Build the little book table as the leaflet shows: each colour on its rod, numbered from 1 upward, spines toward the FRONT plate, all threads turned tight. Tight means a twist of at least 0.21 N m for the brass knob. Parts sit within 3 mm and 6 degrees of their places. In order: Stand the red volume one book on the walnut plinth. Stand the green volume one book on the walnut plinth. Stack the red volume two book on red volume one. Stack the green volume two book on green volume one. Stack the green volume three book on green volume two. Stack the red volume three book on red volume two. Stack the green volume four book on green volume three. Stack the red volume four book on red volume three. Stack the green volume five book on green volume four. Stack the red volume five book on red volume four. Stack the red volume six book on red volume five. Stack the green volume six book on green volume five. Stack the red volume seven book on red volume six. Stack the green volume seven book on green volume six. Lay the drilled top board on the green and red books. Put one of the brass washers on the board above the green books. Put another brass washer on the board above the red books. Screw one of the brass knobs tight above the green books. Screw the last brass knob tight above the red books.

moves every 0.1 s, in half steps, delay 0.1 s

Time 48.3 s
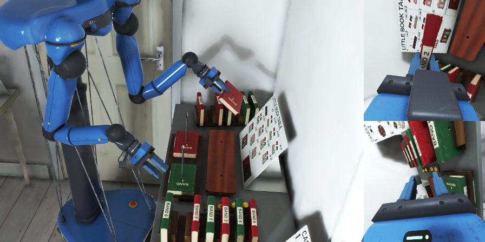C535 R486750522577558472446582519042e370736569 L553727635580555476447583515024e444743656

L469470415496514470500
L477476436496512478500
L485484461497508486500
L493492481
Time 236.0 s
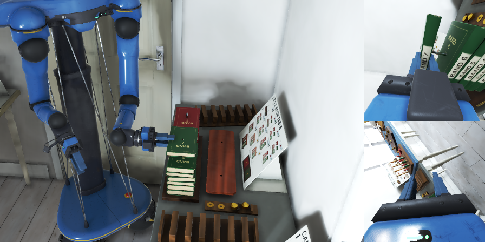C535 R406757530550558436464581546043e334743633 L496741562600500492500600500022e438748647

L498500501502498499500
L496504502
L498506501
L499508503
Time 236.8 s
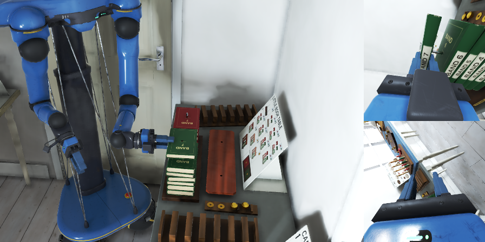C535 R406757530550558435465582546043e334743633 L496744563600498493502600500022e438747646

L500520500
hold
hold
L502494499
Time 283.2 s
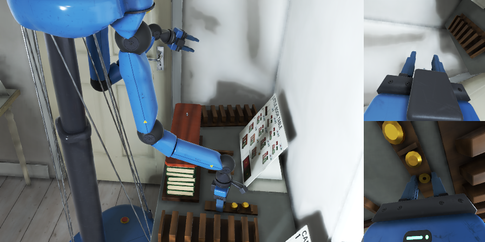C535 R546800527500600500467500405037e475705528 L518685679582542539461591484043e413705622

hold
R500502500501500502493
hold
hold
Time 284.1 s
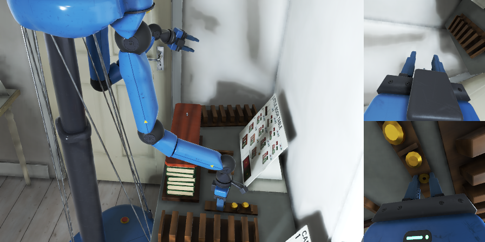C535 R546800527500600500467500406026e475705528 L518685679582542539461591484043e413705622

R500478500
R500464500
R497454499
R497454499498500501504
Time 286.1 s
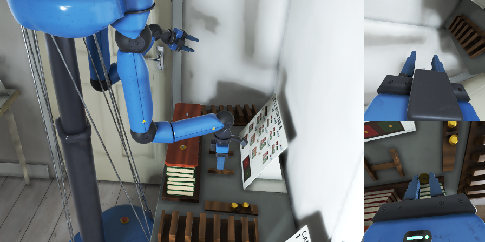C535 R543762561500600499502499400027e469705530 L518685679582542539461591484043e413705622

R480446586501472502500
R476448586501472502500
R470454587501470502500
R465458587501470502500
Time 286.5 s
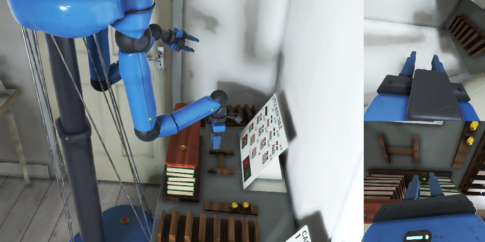C535 R537752580500600499524499403027e473705534 L518685679582542539461591484043e413705622

R460462585501470502500
R456466587503468501500
R449472586503468501500
R445478583501468502500
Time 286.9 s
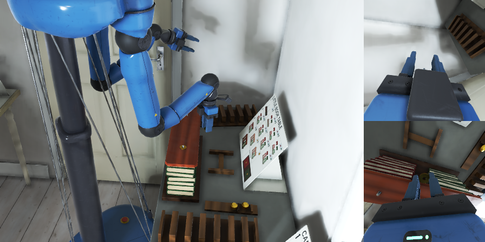C535 R528745596500600500544500410027e475704540 L518685679582542539461591484043e413705622

R439486580501468502500
R436490579500468500500
R436496572500470500500
R438500564501474502500
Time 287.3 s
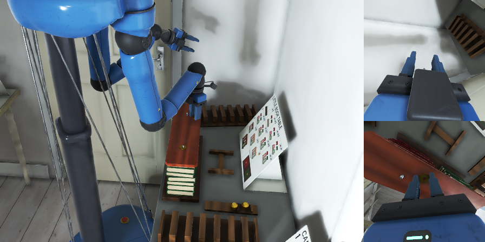C535 R515743614500600499564499424026e475703547 L518685679582542539461591484043e413705622

R452502546503480501500
R470502529503486501500
R487502513
hold
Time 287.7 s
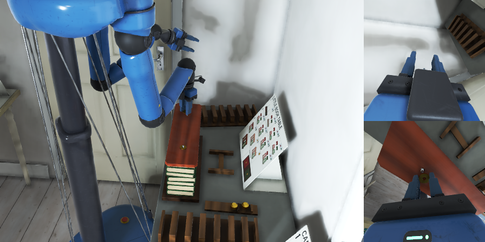C535 R507744621500600500572500431027e475702550 L518685679582542539461591484043e413705622

hold
hold
R504504504
R507508510499500498500
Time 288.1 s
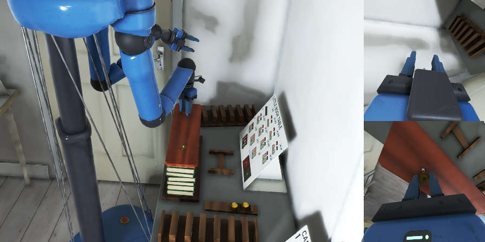C535 R508744622500600500572500431027e475702550 L518685679582542539461591484043e413705622

R507508510
R506508508
R504508504
R503504501
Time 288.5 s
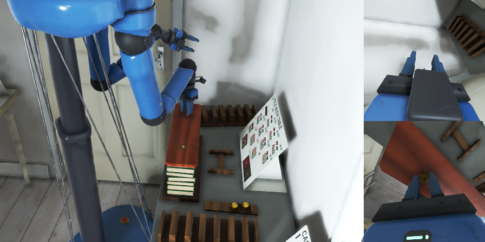C535 R509746623500600500572500431026e476701552 L518685679582542539461591484043e413705622

R503502501
R500504500
R500506500
R500506500
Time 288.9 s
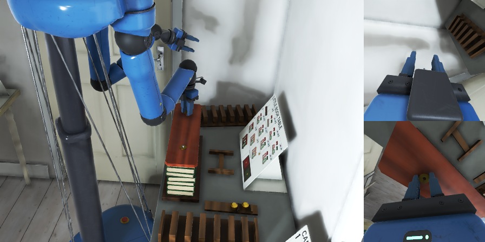C535 R509747623500600500572500431026e476701552 L518685679582542539461591484043e413705622

R500504500
hold
hold
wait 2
R500504500
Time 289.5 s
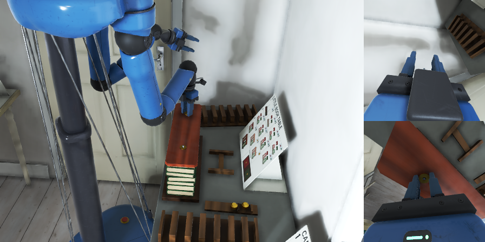C535 R509748623500600500572500431026e476701552 L518685679582542539461591484043e413705622

R500510500
R499510498
R500506500500500500510
hold
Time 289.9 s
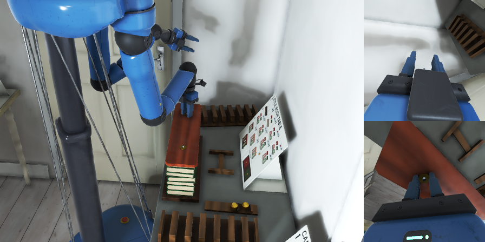C535 R509750623500600500572500431026e475701552 L518685679582542539461591484043e413705622

R500500500
hold
hold
R500492500
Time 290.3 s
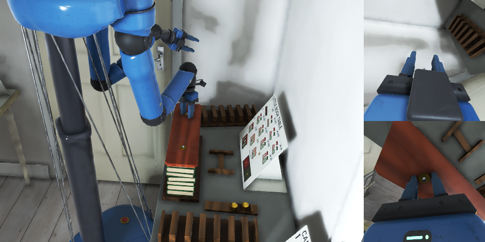C535 R509749623500600500572500431036e475701552 L518685679582542539461591484043e413705622

R500484500
R501480497
R504480491500502500506
R516478474500508500500
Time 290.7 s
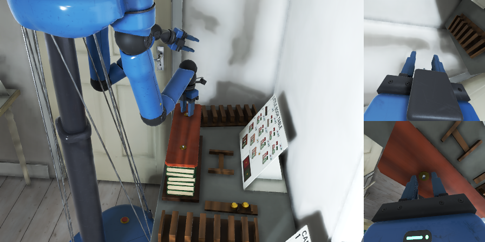C535 R510746622500600500572500431036e476702552 L518685679582542539461591484043e413705622

R529478454500516500500
R543486434500522500500
R554494420500528500500
R555502412500530500500
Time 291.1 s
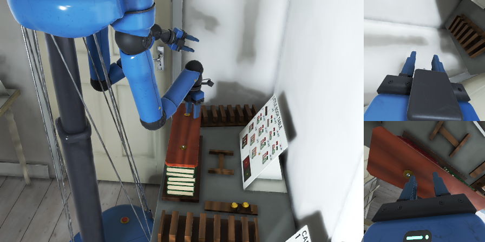C535 R519742609500600500560500420042e475703544 L518685679582542539461591484043e413705622

R555508412500530500500
R557514413498530501500
R556520414497528499500
R556526414499528498500
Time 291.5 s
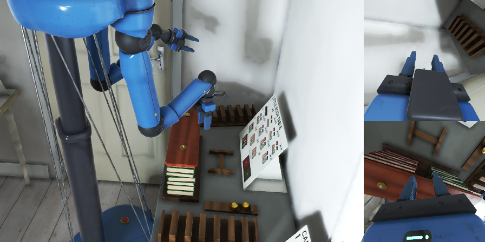C535 R533746587500600500537500407042e474704537 L518685679582542539461591484043e413705622

R556528416499528498500
R554534415499528498500
R553538418499528498500
R552542420497528499500
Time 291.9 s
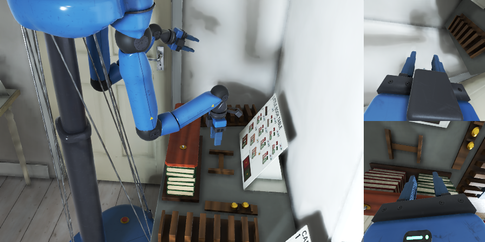C535 R543753570500600500519501402042e473705533 L518685679582542539461591484043e413705622

R553546422497526499500 L499502498
R553550422499526498500 L491510496
R551552423499526498500 L482522491497500504500
R549556424499526498500 L469538482495498507500
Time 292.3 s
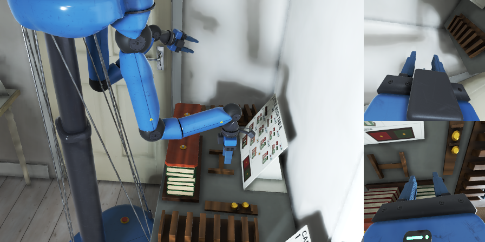C535 R554764553500600500498500400042e477704532 L516688678581544539460590483043e410705621

R548558427499524498500 L456554475494498510500
R547560428499524498500 L449564470494500510500
R546562430499524498500 L445570470493500513500
R543562434499522498500 L445568471493500513500
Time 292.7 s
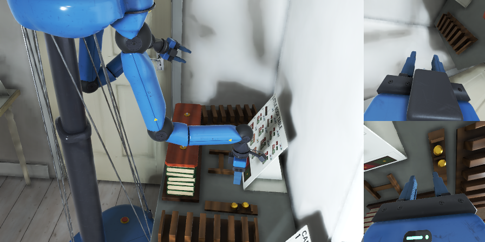C535 R565779535500600500477500403042e487703530 L504703671576553537452585478043e397702613

R540558442499520498500 L453562472494500510500
R532544457499514498500 L465546479495500507500
R520526472499508498500 L479528488498500505500
R509512487500504500500 L489514496499498503500
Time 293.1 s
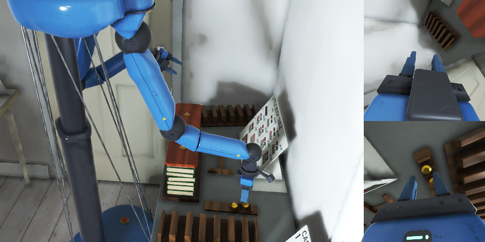C535 R571787527500600500469500405042e496700528 L497712667574558535448582475043e387698607

hold
hold
hold
hold
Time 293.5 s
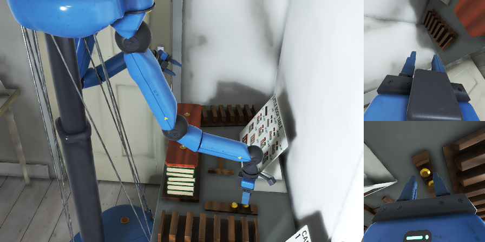C535 R571788526500600500468500405042e497699527 L497713667573558536448582475043e387698607

hold
R500512500
R499524498499502498500
R499532498
R499536498
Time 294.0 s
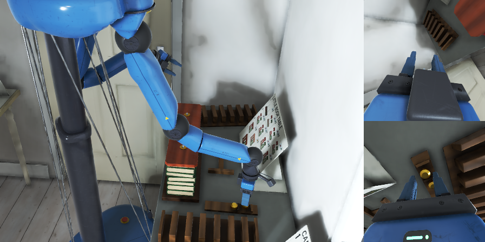C535 R571792526501600500467500406042e499698527 L497712667573558536448582475043e387698607

R499534498
R500528500 L499500498
R500518500
R500508500
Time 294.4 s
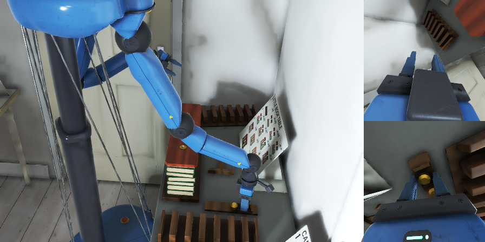C535 R571799526501600500467500406042e504696527 L497713667573558536448581475043e387698607

R500504500
hold
hold
R498500501500500500492
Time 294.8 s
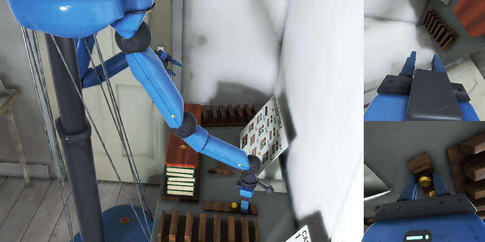C535 R571799526501600500467500406042e504696527 L497713667573558536448581475043e387698607

hold
hold
R500498500
R500498500500500500492
R500500500500500500492
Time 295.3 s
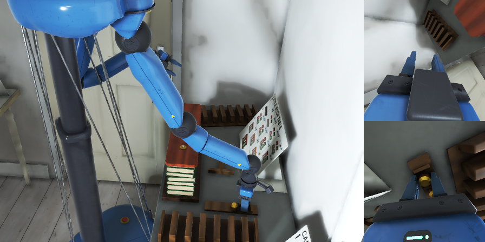C535 R571799526501600500467500406031e504696527 L497713667573558536448581475043e387698607

R500500500500500500492
hold
hold
R500496500500500500492
R500488500
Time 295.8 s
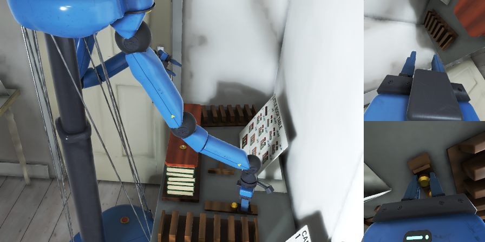C535 R571799526501600500467500406029e504696527 L497713667573558536448581475043e387698607

R500476500
R499464498
R500454500
R498454501
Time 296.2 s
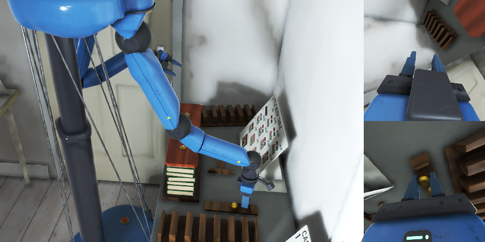C535 R571790526501600500467500406029e498699527 L497713667573558536448581475043e387698607

R498470501
hold
hold
hold
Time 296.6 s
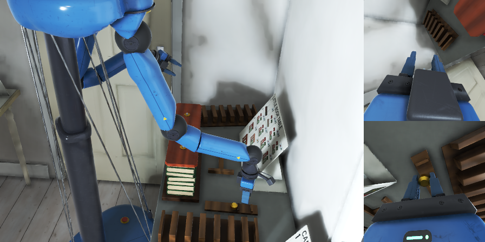C535 R571788526501600500467500406029e496700527 L497713667573558536448581475043e387698607

R494488505500498500500
R481474512500496500500
R464454522498492501500
R451436531500488500500
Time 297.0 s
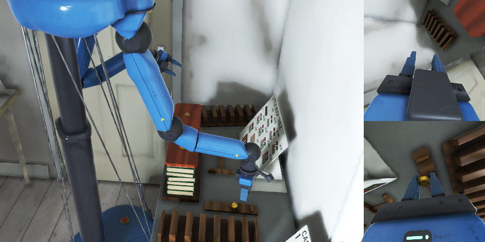C535 R567782529501600499470500404029e489702528 L497713667573558536448581475043e387698607

R442430536501484502500
R438428538501484502500
R435428539501484502500
R433430540501482502500
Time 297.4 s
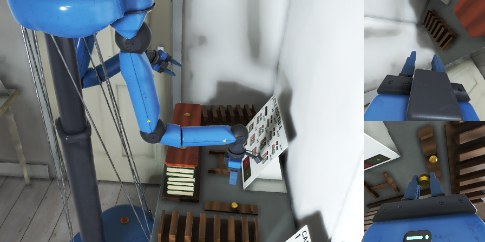C535 R553766537501600500482500402029e473705529 L497713667573558536448582475043e387698607

R431434541501480502500
R428436540501480502500
R424438540500480500500
R421442539498480501500
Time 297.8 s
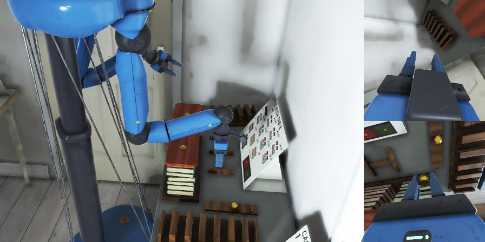C535 R538752546501600500497500400029e460705527 L497713667573558536448581475043e387698607

R417450539499476503500
R415456540501474502500
R413464537501472502500
R411476533501468502500
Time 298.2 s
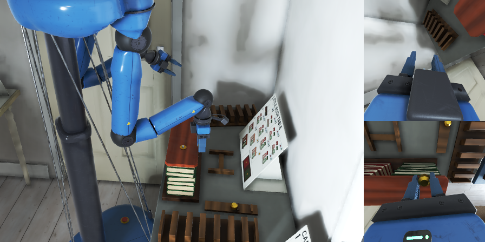C535 R519742555501600499517499401029e449704520 L497713667573558536448581475043e387698607

R418494528501468502500
R430508521501470502500
R451512513501476502500
R470512506501484502500
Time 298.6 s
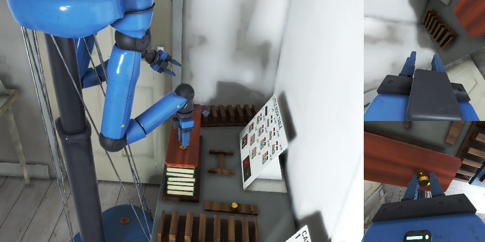C535 R504742559501600499538499408029e443701510 L497712667573558536448582475043e387698607

hold
R496502502500498500500
hold
hold
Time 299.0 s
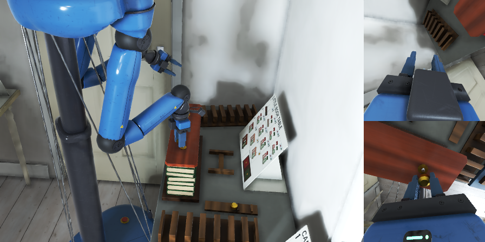C535 R502743560500600499541499409029e442701509 L497713667573558536448581475043e387698607

R508504503
R515508508503500501500
R515508508
R512504505500500500500
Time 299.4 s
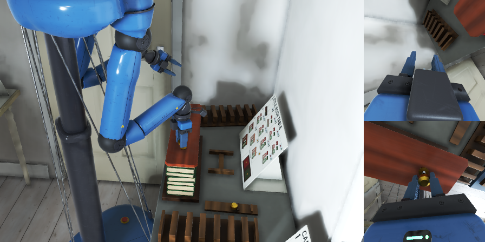C535 R504744561500600501541501409029e444701511 L497713667573558536448582475043e387698607

R506504504
R504504503
R501504502
R500504500
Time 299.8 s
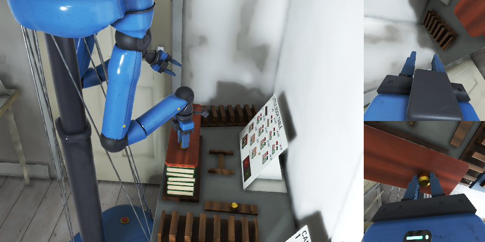C535 R505745562500600500541500409029e444702512 L497713667573558536448581475043e387698607

R499506498
R500508500
R500506500
hold
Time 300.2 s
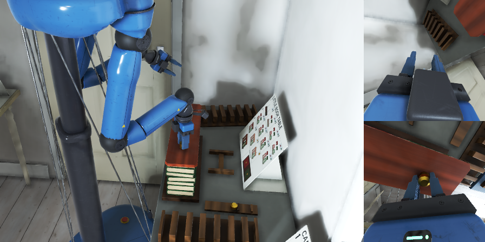C535 R505747561500600500541500409029e444702511 L497712667573558536448582475043e387698607

hold
R500502500500542500500
R500502500500584500500
R500502500500600500500
R500502500500602500500
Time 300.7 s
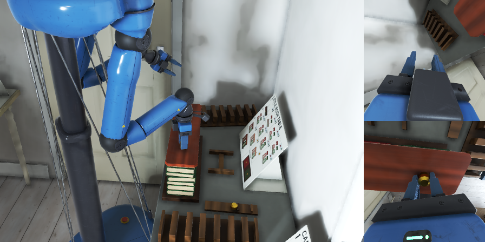C535 R505747561500600500492500400029e444702511 L497713667573558536448582475043e387698607

R500502500500600500500
R500502500500600500500
R500502500500602500500
R500502500500602500500
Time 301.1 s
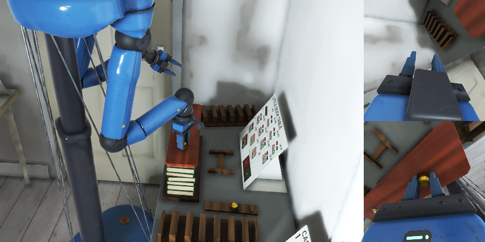C535 R505747561500600500432500427029e444702511 L497713667573558536448582475043e387698607

R500502500500600500500
R498502501500600500500
R498502501500600500500
R498502501500602500500
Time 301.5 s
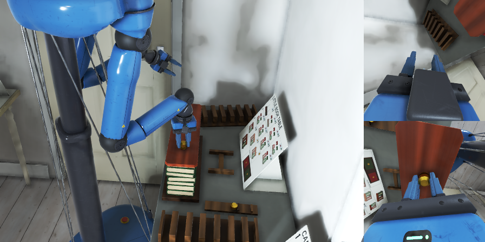C535 R505747561500600500400500495029e444701511 L497713667573558536448582475043e387698607

R498502501500602500500
R498502501500600500500
R498502501500600500500
R499502503500602500500
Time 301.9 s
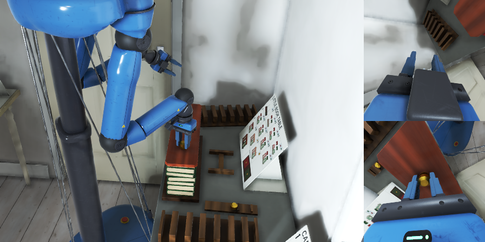C535 R505747561500600500431500572029e444701511 L497713667573558536448581475043e387698607

R499502503500602500500
R499502503500600500500
R499502503500600500500
R499502503500600500500
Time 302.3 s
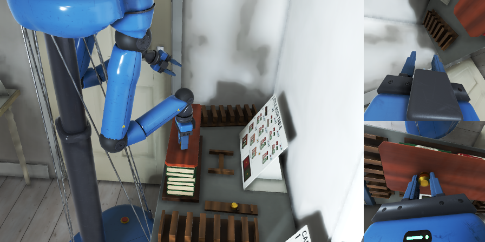C535 R505747561500600500491500600029e444702511 L497712667573558536448582475043e387698607

R499502503500602500500
R499502503500602500500
R501502502500600500500
R501502502500600500500
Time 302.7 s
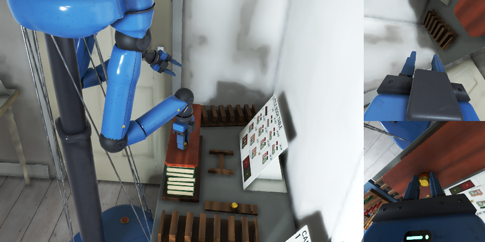C535 R505747561500600500563500578029e444702511 L497712667573558536448582475043e387698607

R501502502500600500500
R501502502500602500500
R501502502500602500500
R501502502500600500500
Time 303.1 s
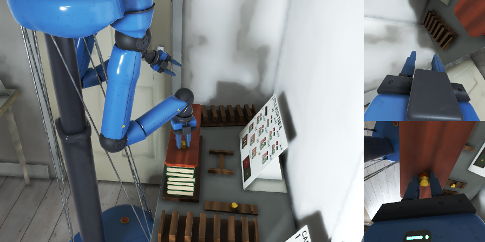C535 R505747561500600500599500512029e444702511 L497712667573558536448582475043e387698607

R501502502500600500500
R501502502500594500500
R501498502500558500500
R501496502500520500500
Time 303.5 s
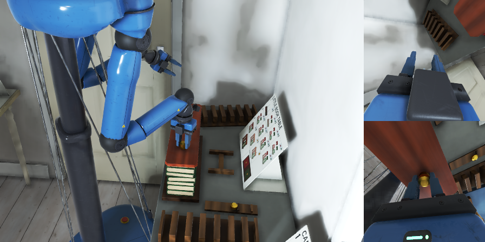C535 R505747561500600500583500444029e444702511 L497713667573558536448582475043e387698607

R501494502
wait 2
R501496502
R501500502500502500510
R501500502500502500509
